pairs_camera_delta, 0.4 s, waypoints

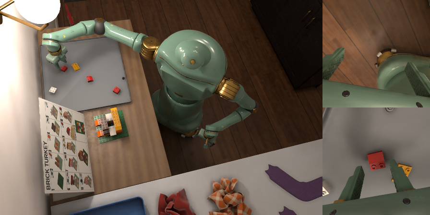R -572 -248 1448, -10 41 90, 47 -78 41, 46. L 288 228 1730, -11 42 90, -86 -49 13, 110. Base. Camera 2122, 11 -42 -90

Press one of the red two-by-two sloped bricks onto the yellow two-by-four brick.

R: position x=+1 y=+8 z=+16 rotation rx=+0.0 ry=-0.1 rz=-0.1 | L: position x=+0 y=+0 z=+0
